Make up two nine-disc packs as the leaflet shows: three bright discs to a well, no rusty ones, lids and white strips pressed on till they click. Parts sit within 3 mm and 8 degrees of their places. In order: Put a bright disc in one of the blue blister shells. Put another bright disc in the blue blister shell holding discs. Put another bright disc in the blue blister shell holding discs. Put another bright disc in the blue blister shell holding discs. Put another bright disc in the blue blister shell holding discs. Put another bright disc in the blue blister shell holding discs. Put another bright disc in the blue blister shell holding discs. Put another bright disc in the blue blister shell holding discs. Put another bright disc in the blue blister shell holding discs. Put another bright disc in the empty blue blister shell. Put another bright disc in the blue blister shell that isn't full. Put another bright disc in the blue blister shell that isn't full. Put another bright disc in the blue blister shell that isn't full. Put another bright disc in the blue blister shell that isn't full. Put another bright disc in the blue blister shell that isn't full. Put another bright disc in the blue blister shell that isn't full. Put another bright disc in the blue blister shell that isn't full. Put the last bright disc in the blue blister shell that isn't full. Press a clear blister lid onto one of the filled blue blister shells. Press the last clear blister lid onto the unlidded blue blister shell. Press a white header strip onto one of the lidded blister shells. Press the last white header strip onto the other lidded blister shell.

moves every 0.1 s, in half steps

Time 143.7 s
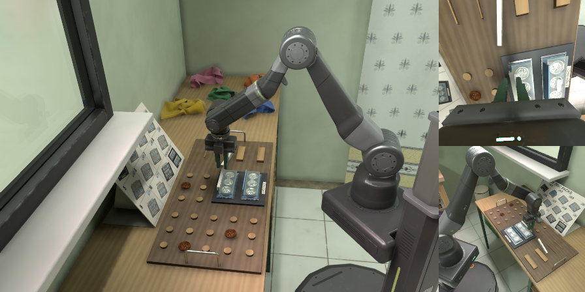C532 R490719557500600500596500472021e549596526

R518510608500516500500
R519518605501514502500
R519522595501512502500
R517520580500510500500
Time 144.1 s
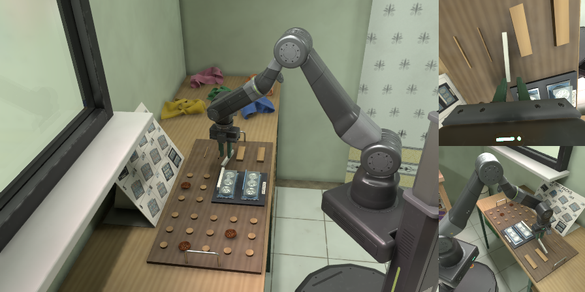C532 R494723580500600499592500462021e548601539

R512520554
R505520530
R503512512503500501500
hold
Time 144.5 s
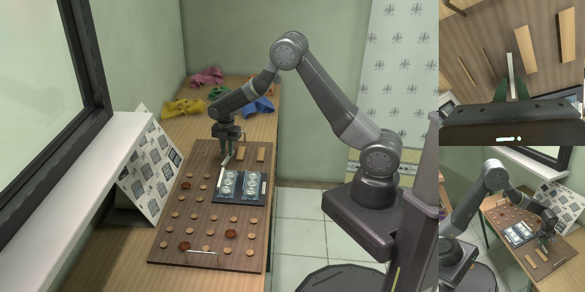C532 R495727588500600500592500460021e547604544

hold
hold
R502514499
R502530499
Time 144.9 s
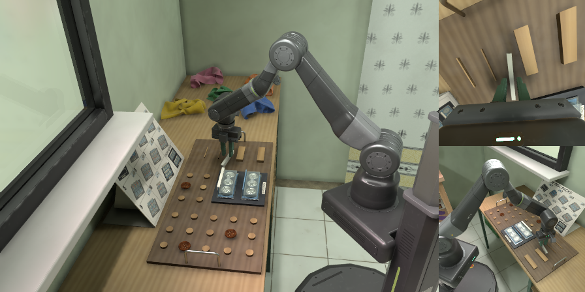C532 R495729588500600500592500460021e546605545

R502530499
R502516499
R503506498
hold
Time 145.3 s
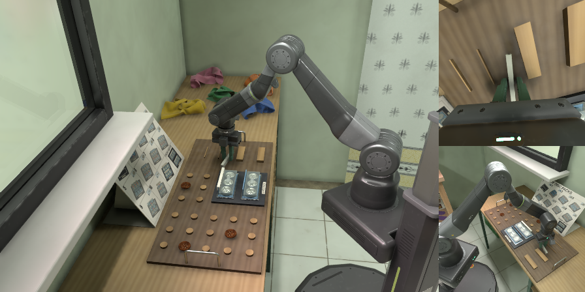C532 R495733588500600500592500460021e544607545

hold
R503498501500500500479
hold
hold
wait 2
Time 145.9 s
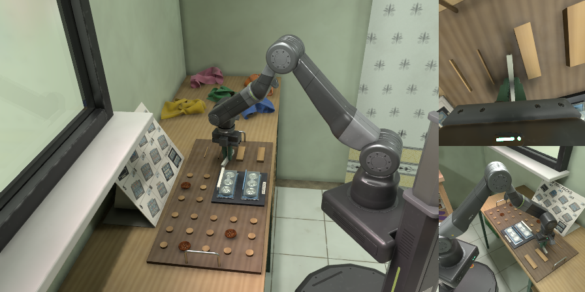C532 R495733588500600500592500460010e544608546

hold
R502496499
R501482497500498500500
R503468491500494500500
R514458470500490500500
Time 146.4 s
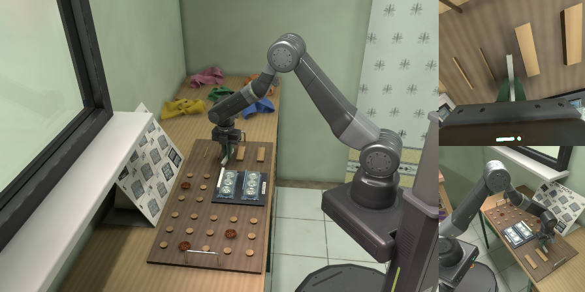C532 R495730587500600500592500462010e546606544

R523458444500488500500
R528458422500488500500
R531462408500488500500
R533468401500488500500
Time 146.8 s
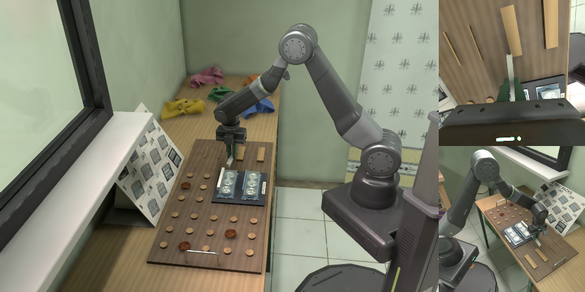C532 R500721572500600501595500470010e553595534

R532474400498486501500
R531480401497486499500
R530486404499488498500
R528494415500492500500
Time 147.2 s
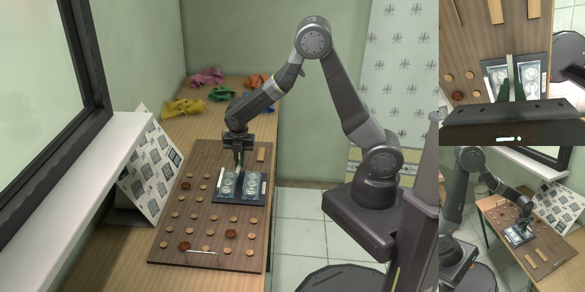C532 R507717551500600500598500480010e560588522

R523504430498494501500
R515514457
R507520478500498500500
R504514492
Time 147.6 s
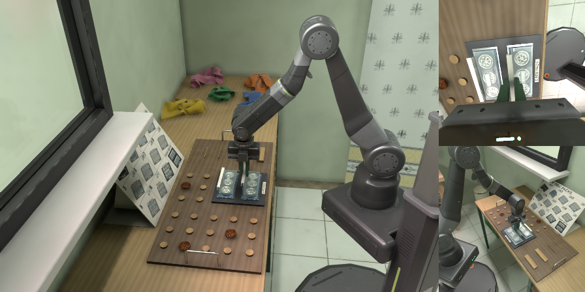C532 R510719540500600500598500483010e561587517

hold
hold
R501506502
R501514502
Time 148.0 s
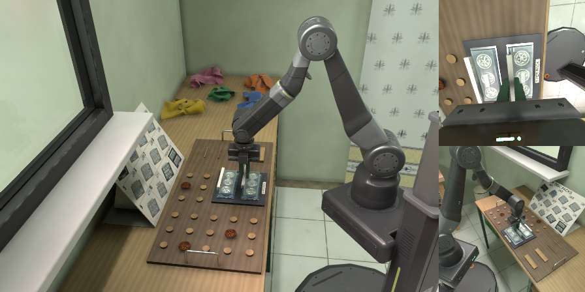C532 R510721540500600500599500483010e560587517

R501518502
R503520501
R502524499
R502524499
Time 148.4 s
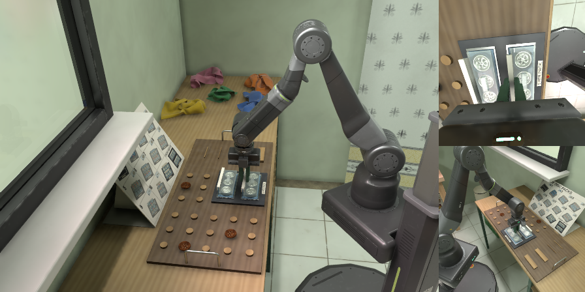C532 R510725540500600500599500483010e557589517

R502520499
hold
hold
R503520501
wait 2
R502506499
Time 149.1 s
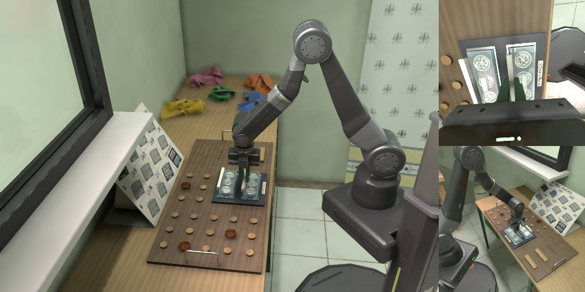C532 R510725540500600500599500483010e556590517

R502494499
R502490499
hold
hold
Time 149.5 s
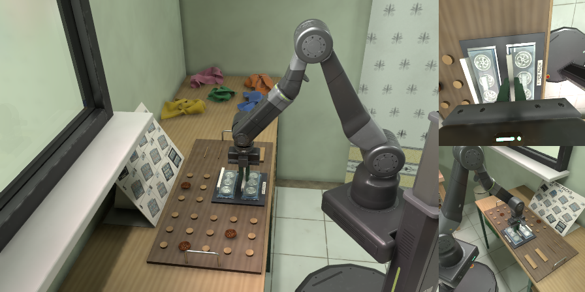C532 R510724540500600501599500483010e557589517

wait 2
R502502499
R502506499498500501510
R502506499498500501508
hold
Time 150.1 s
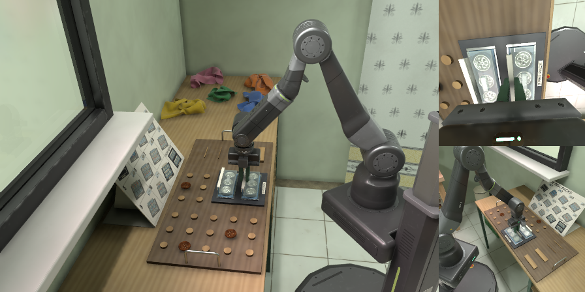C532 R510725540499600500599501483010e557589517

hold
R503494501
R504472507
R509446513
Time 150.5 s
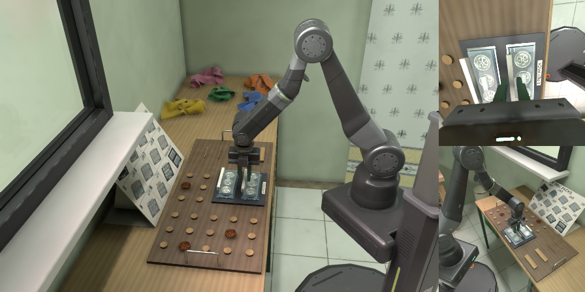C532 R510723540499600500599501483020e559588517

R517424522
R527410530502500499540
R533408536502500499540
R533416536500500500540
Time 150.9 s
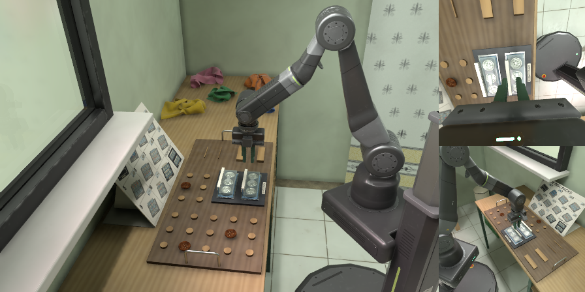C532 R515705546499600500599501483018e574580518

R526436528499500498540
R518456520499500498540
R509476511500500500540
R505492504500500500522
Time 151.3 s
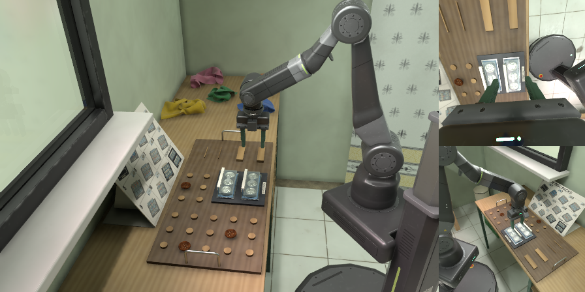C532 R519694551499600500599501483058e582577518

hold
R502500499
hold
hold
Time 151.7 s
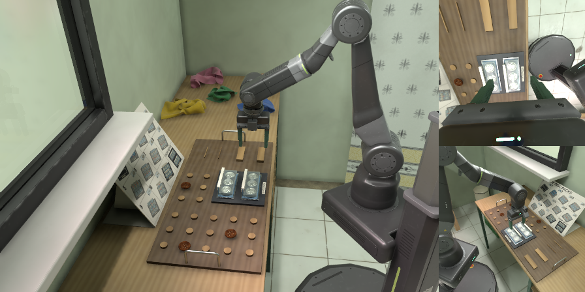C532 R519694551500600500599500483080e582577518

hold
hold
hold
hold
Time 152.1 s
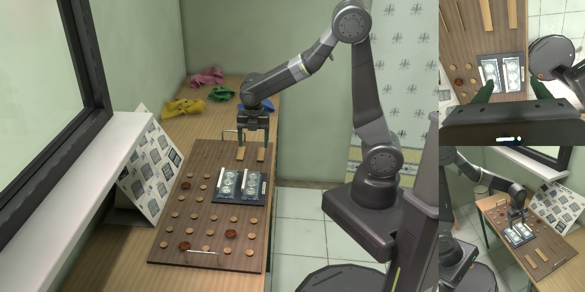C532 R519694551500600500599500483080e582577518

hold
hold
hold
hold
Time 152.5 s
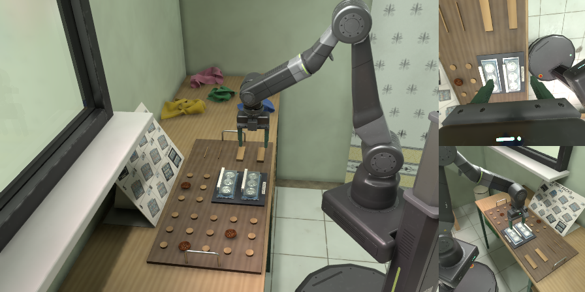C532 R519694551500600500599500483080e582577518

done
